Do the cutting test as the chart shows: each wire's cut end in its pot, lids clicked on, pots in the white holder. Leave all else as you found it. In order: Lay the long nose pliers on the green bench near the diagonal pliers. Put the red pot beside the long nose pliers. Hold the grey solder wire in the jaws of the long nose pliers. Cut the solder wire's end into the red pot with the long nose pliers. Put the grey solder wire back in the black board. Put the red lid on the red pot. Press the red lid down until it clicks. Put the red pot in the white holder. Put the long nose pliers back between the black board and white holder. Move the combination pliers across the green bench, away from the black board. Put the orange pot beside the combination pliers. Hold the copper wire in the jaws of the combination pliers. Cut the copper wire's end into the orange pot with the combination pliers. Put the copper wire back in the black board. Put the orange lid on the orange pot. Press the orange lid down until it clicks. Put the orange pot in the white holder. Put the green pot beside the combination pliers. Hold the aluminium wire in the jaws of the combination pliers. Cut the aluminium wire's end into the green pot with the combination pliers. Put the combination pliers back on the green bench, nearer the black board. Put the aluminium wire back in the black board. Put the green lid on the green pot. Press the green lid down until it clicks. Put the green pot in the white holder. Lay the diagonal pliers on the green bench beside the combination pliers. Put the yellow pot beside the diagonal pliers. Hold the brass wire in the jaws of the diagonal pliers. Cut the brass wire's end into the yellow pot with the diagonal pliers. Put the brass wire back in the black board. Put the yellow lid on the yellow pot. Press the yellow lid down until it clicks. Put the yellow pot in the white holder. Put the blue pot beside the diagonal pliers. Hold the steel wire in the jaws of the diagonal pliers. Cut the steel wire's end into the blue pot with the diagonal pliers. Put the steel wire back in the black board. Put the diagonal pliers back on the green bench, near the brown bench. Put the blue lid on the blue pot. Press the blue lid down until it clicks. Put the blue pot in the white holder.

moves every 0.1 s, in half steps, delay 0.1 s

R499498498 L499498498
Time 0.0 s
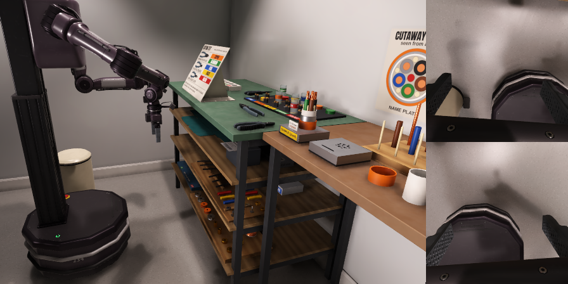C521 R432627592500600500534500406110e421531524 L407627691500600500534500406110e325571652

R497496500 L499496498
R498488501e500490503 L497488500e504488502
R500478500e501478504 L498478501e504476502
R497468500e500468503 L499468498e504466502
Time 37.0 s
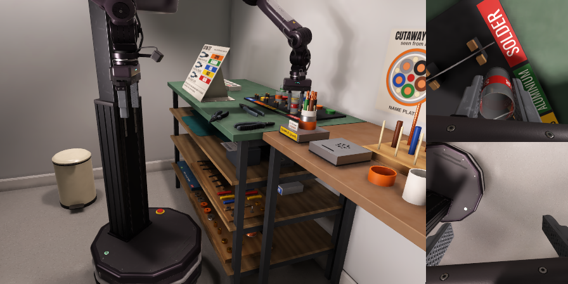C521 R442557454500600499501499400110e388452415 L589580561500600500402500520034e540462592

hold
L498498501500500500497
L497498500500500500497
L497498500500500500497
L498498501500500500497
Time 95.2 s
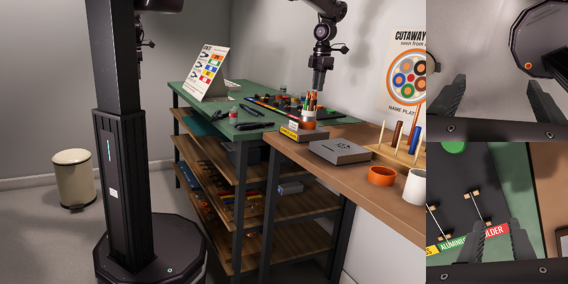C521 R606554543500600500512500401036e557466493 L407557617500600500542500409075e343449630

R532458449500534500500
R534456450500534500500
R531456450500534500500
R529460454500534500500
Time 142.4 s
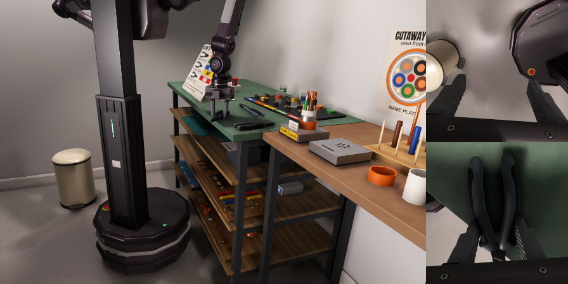C521 R508587545500600500594500465043e527445556 L365582679500600500560500420075e300475680

R498430501
R505408512
R512406524500496500500
R524432540500482500500
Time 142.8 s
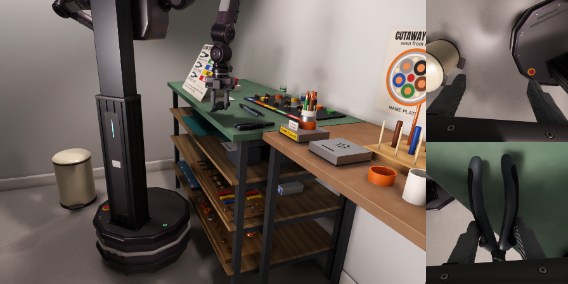C521 R508574546500600500594500465043e520431557 L365582679500600500560500420075e300475680

R531462555500468500500
R538484562500462500500
R541494563500462500500
R541498563502464499500
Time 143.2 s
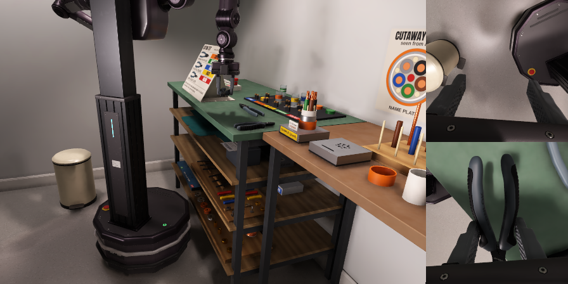C521 R515564558500600499599500485043e515419564 L365582679500600500560500420075e300475680

R539498564502464499500
R538496562500462500500
R539496564500462500500
R538496565502464499500
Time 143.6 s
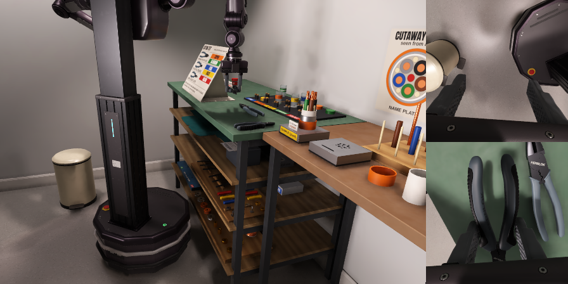C521 R524564572500600500599500514043e516419567 L365582679500600500560500420075e300475680

R536496564502464499500
R536496564500462500500
R536498567500462500500
R533498566500464500500
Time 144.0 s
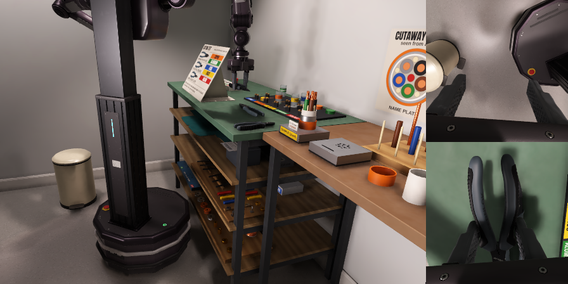C521 R532563587500600500591500541043e519421569 L365582679500600500560500420075e300475680

R533496566502464499500
R533496566502462499500
R533496566500462500500
R533496566500462500500
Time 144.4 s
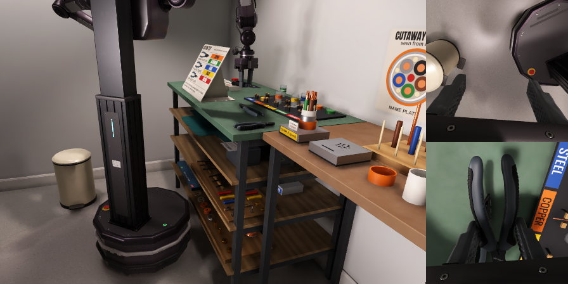C521 R540563602500600500575499566043e524426572 L365582679500600500560500420075e300475680

R533498566502464499500
R533498566502464499500
R533496566500462500500e525530532
R533496566500462500500e523528536
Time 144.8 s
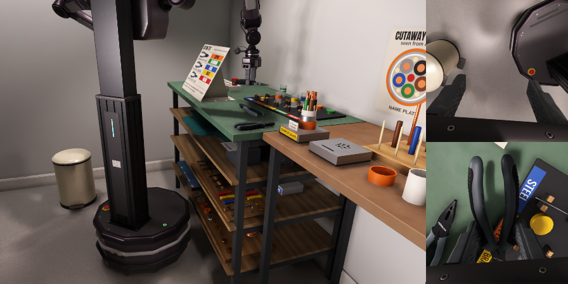C521 R548563617500600500553499585043e530432576 L365582679500600500560500420075e300475680

R533496566502464499500e521528540
R535494568500464497500e518522548
R533494566502462499500e514516559
R533496566502462499500
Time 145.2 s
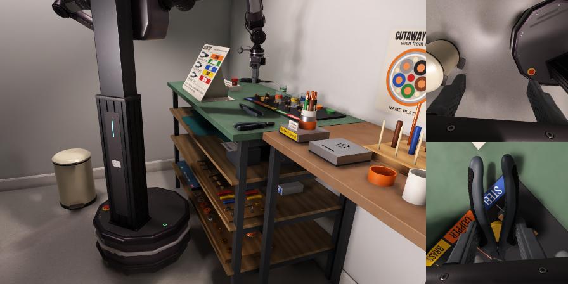C521 R556563632500600500527500596043e534438585 L365582679500600500560500420075e300475680

R533496569502462499500
R532494568500462500500
R532494568500464500500
R532496565502464499500
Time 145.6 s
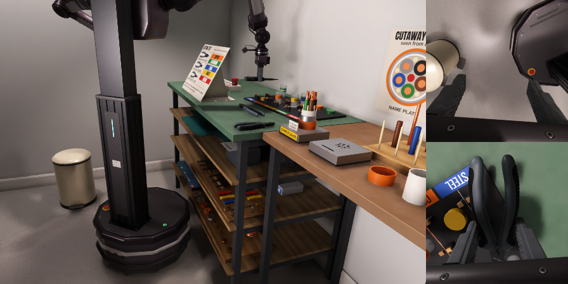C521 R564563647500600500498500600043e535439600 L365582679500600500560500420075e300474680

R530496559502462499500
R525494550502462499500
R517494538502466499500
R509496519502478499500
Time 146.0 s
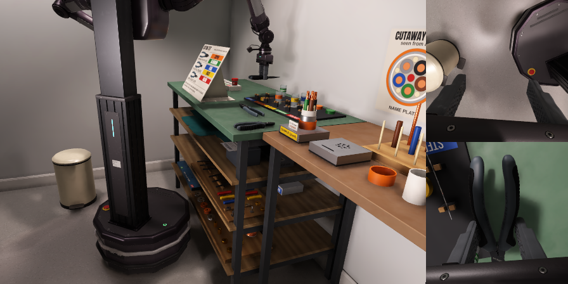C521 R570562661500600500469500595043e533441614 L365582679500600500560500420075e300474679

hold
R499496496500500500500
hold
hold
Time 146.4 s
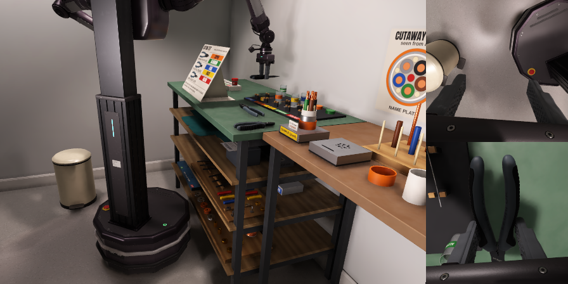C521 R572562664500600501460499592043e532442617 L365582679500600500560500420075e300474679

hold
hold
hold
R497496497
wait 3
B503503500
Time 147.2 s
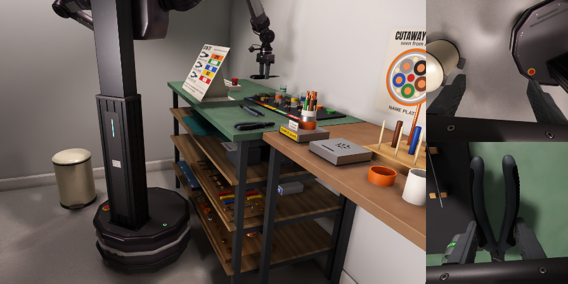C521 R572562663500600500460500592043e532442617 L365582679500600500560500420075e300474679

B512511500
B522521500
B526525500
B523521501
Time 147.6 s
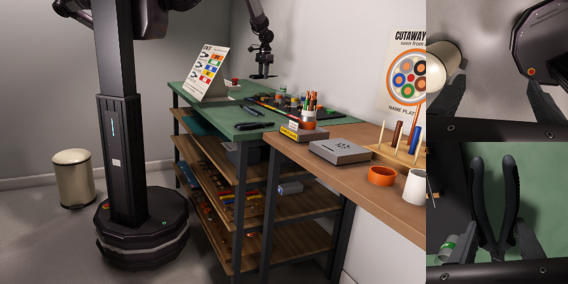C521 R570562668500600501461499592043e530442623 L363582684500600501560501420075e298474686

B512511501
R503496485
R506496476
hold
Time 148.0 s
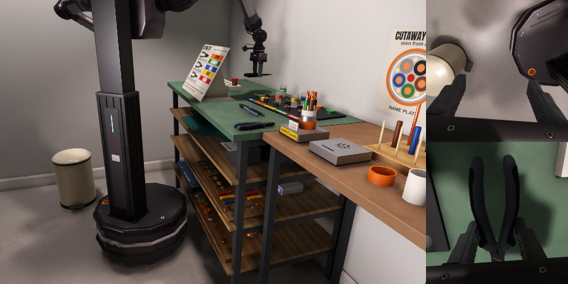C521 R565562680501600499460501592043e527441631 L359583695500600499561499420075e294474693

hold
hold
hold
hold
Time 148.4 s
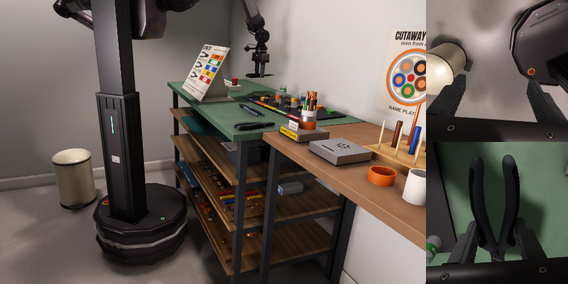C521 R567562677500600501460499592043e527442631 L360582692500600500560501420075e295474693

hold
hold
R499498496
R498506501e498512507 L498508501e504508505
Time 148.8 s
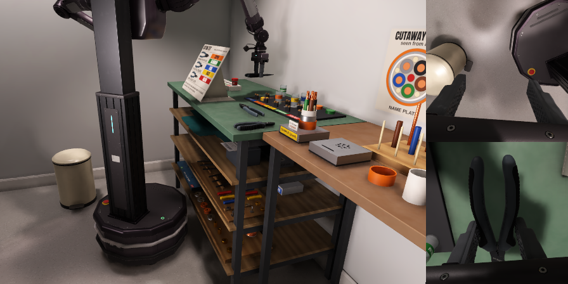C521 R566562678500600501460500592043e527442631 L360582693500600500560500420075e295474693

R498520501e498526507 L498522504e504524505
R497534500e498540504 L498538501e503540503
R499544498e501548504 L499548498e503548503
R497548497e501550507 L497552497e505546506
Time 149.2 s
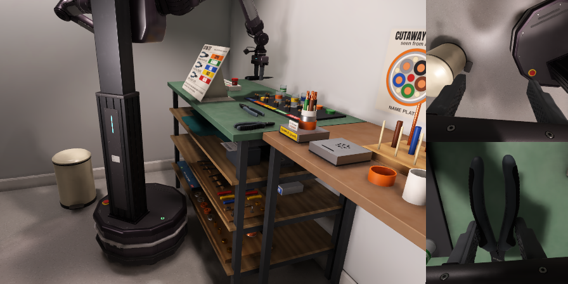C521 R566567678500600500460500592043e527447631 L360587693500600500560500420075e295479694

R497546497e501548507 L497548497e504544505
R499540498e500544506 L499540498e503542503
R499526498e498536501 L499530498e500536500
R499510498e497522500 Le499524498
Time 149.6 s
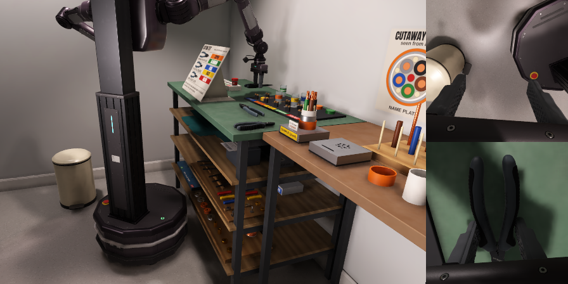C521 R566578678500600500460500592043e527457632 L360598693500600500560500420075e295489694

hold
hold
hold
hold
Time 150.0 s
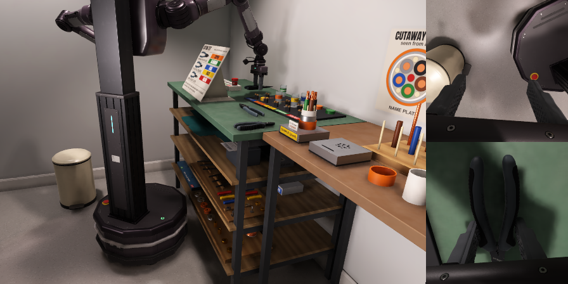C521 R566579678500600500460500592043e527459631 L360600693500600500560500420075e295492693

R499514498
R499530498
R499534498
R498528501500500500500
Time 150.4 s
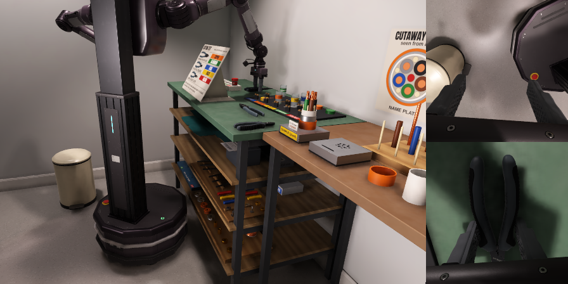C521 R566583678500600500460500592043e527462632 L360600693500600500560500420075e295492693

R499514498
R499502498
hold
hold
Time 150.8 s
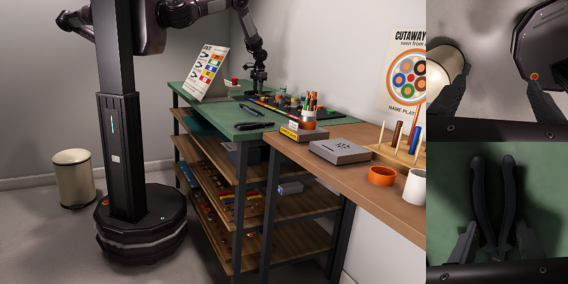C521 R566587678500600500460500592043e528464634 L360600693500600500560500420075e295492693

R499500498500500500515
hold
hold
L499500498
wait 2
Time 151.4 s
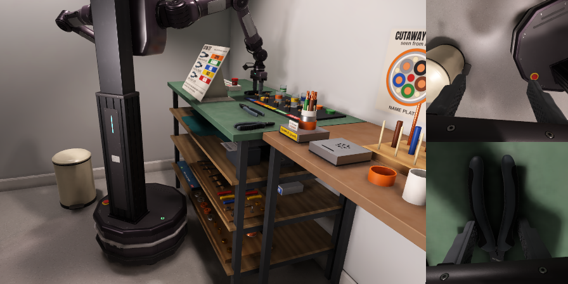C521 R566587678500600500460500592057e528465634 L360600693500600500560500420075e295492693

hold
hold
R499496496
R499474496
R499446498
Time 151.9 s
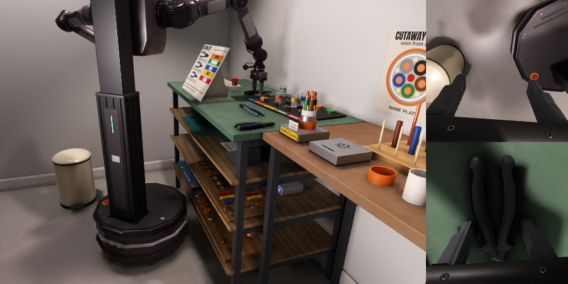C521 R566587678500600500460500592058e528464634 L360600693500600500560500420075e295492693

R498424501
R497414500
R499416498
R499426498
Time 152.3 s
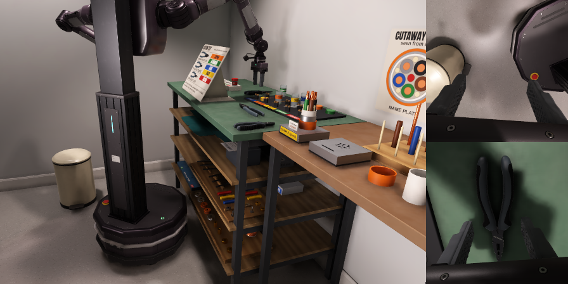C521 R566572678500600500460500592058e526455629 L360600693500600500560500420075e295492693

R499456498e495484491
hold
hold
hold
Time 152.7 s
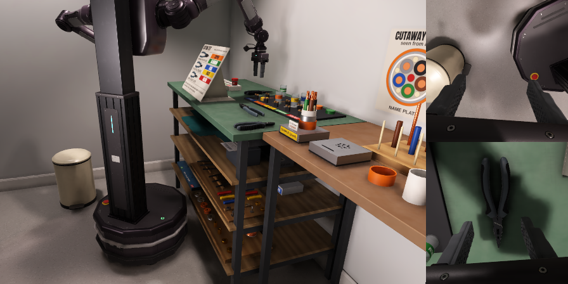C521 R566562678500600500460500592058e524450626 L360600693500600500560500420075e295492693

hold
hold
R497496500
hold
hold
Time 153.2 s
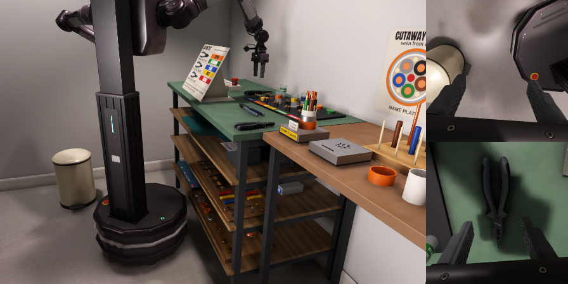C521 R566562678500600500460500592058e524450626 L360600693500600500560500420075e295492693

hold
R499496498 L499496498
R499488498e500492506 L499488498e501490502
R497474497e500480506 L499476498e503478503
R497464497e501470504 L499466498e503468503
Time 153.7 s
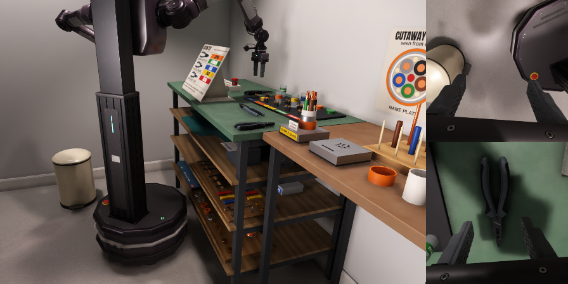C521 R566561678500600500460500592058e524449626 L360599693500600500560500420075e295491693

R497454497e500462506 L499456498e501462502
R499448498e498458504 L499450498e500458500
R499454498e500460506 L497454500e501460502
R499460498e501462507 L497460500e503460503
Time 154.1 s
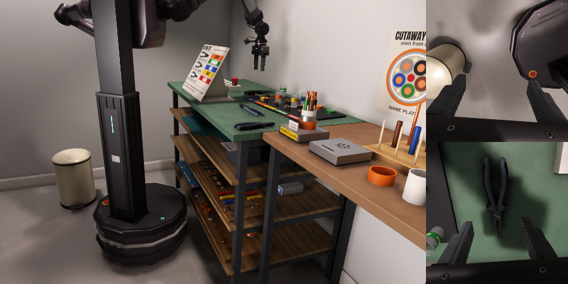C521 R566551678500600500460500592058e524440626 L360589693500600500560500420075e294483693

R499456498e500460506 L499458498e504458505
R499454498e500460506 L500456500e503458503
R497456497e500462506 L499458498e503460503
R497462497e500466506 L497462497e503462503
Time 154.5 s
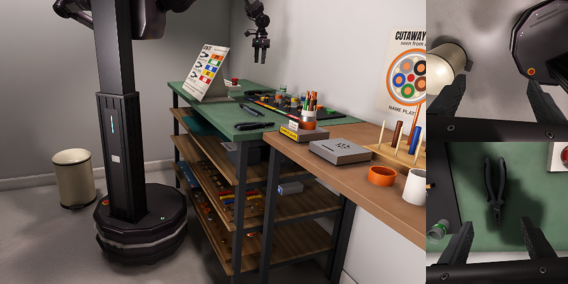C521 R566542678500600500460500592058e524430626 L360580693500600500560500420075e294473693

R497464497e501468507 L499466498e504466505
R499462498e501466507 L499464498e504464505
R499460498e501464507 L499462498e503462503
R499460498e501464504 L499460498e503460503
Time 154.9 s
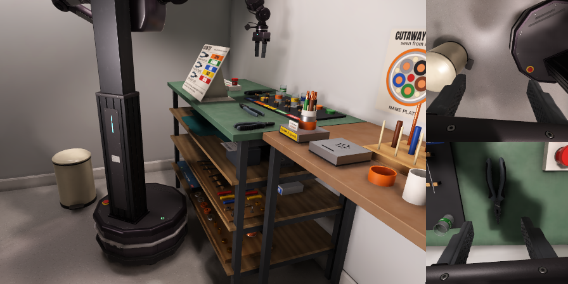C521 R566534678500600500460500592058e524422626 L360571693500600500560500420075e294465693

R497458497e501462504 L499458498e503460503
R497456497e500460506 L499458498e503460503
R499458498e501462507 L497460497e504460505
R499466498e502468509 L499468498e507462508
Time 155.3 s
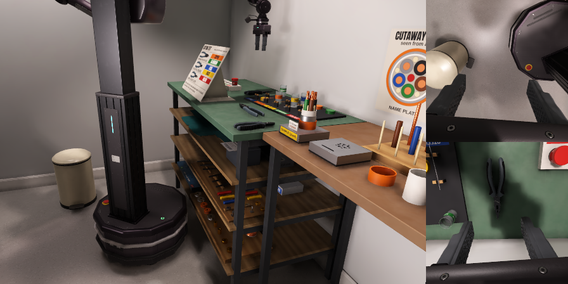C521 R566525678500600500460500592058e524413626 L360562693500600500560500420075e294456693

R499478498e502478509 L499480498e507472508
hold
hold
L499498498
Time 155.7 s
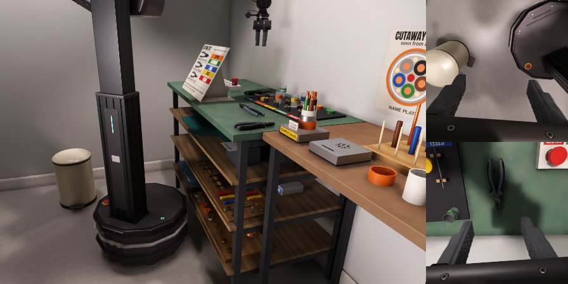C521 R566520678500600500460500592058e524408627 L360558693500600500560500420075e295450693

hold
R497496497
R498496491500502500500
R501498467500508500500 L499498498
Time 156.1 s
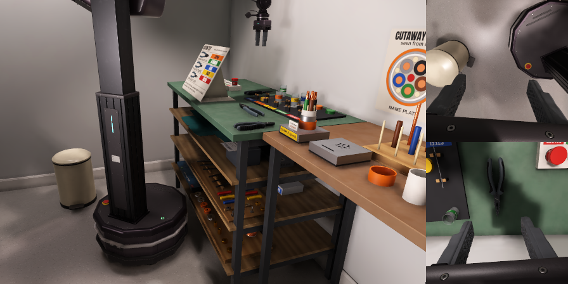C521 R566520678500600500460500592058e524408626 L360558693500600500560500420075e295450693

R504498441500516500500
R509496418500520500500
R510496404500520500500
R509498397500518500500
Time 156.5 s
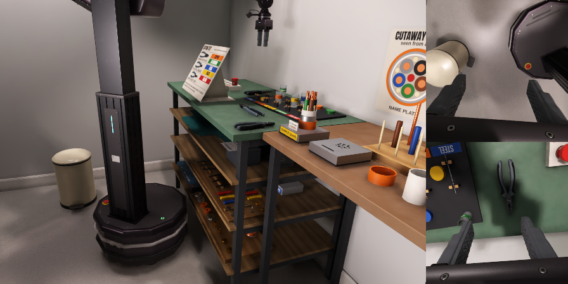C521 R568520667500600500470500595058e526406617 L360558693500600500560500420075e295450693

R509498400500518500500
R509498403499520498500
R507498404497520500500
R507498401498520501500
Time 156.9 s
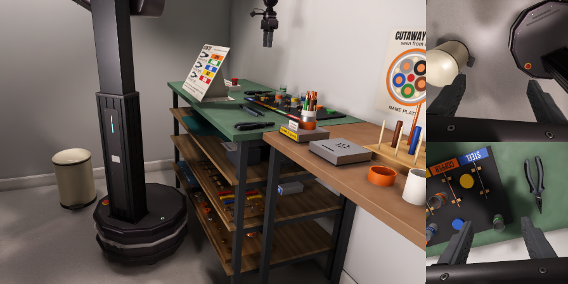C521 R570520645500600500485500599058e525406600 L360557693500600500560500420075e295450693

R509498400500518500500e482488455
R509498400500518500500e480484462
R507496401500520500500
R507498407499520498500
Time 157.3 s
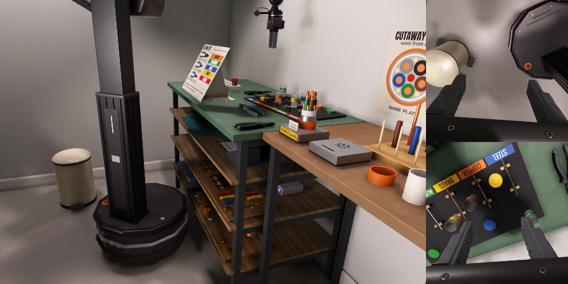C521 R573520624500600500499500600058e522403589 L360557693500600500560500420075e295450693

R507498420499518498500
R504498452500510500500
hold
hold
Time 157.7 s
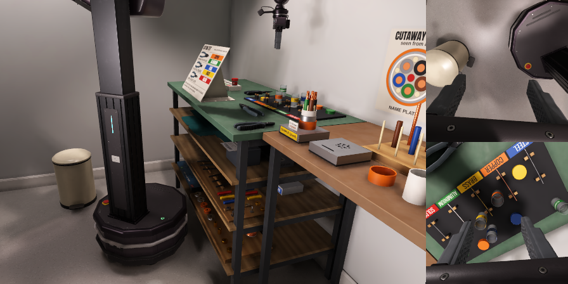C521 R575520607500600500511500599058e519402583 L360557693500600500560500420075e295450694

hold
hold
hold
R498498494500502500500
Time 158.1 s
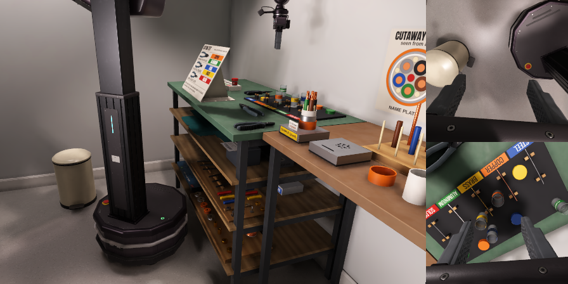C521 R575520607500600500511500599058e519402583 L360557693500600500560500420075e295450694

R498500489500506500500
R497506479499512498500
R496514464500520497500
R491522450502528496500
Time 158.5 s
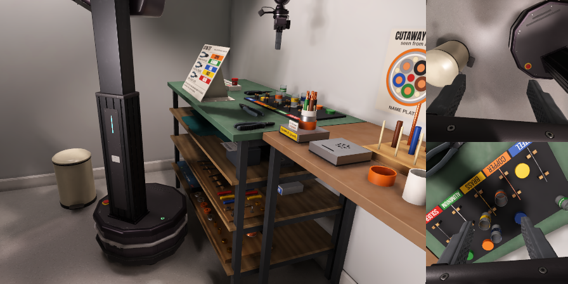C521 R575521605500600500516500599058e518402582 L360557693500600500560500420075e295450693

R487528440502534496500
R482536431500540497500
R474544427500544497500e494524463
R467550428502546499500e490526458
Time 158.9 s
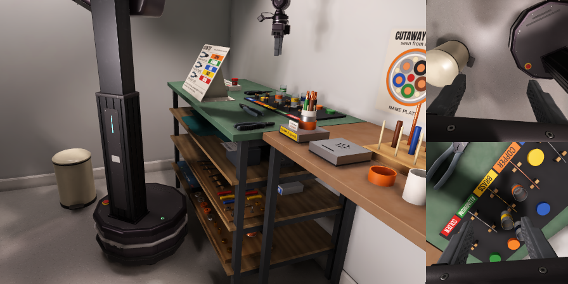C521 R573527592502600500541499591058e517404576 L360557693500600500560500420075e295450693

R458556430503548500500e491528462
R452558435501548502500e493528464
R448558442500546500500e491530465
R445556452500542500500e492530470
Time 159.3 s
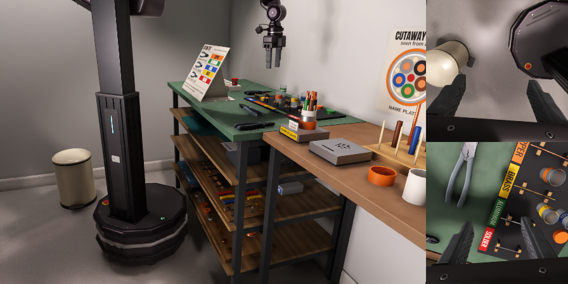C521 R565540577502600500571498570058e515411567 L360557693500600500560500420075e295450694

R445552460501538502500e493528474
R449546468500534503500e496526480
R455540475500528503500e497522484
R464530483500520503500e497518487
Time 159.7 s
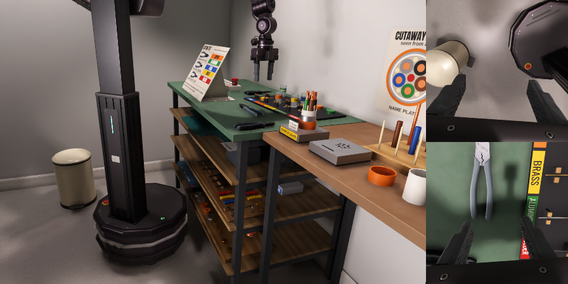C521 R553552568501600500589499546058e514417561 L360557693500600500560500420075e295450694

R474518488498514501500
R485508492500508500500
hold
R497498497
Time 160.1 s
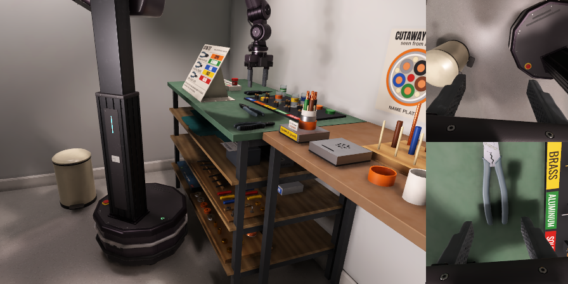C521 R548557565500600500594500535058e513420559 L360557693500600500560500420075e295450694

hold
hold
R497498500500498500503 L496500498
L493500498
hold
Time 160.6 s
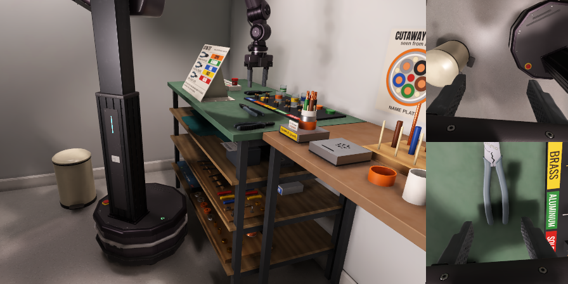C521 R548557565500600500593500536058e513420559 L360557693500600500560500420075e295450694

hold
R496500498500500500503
R497500500500500500503
hold
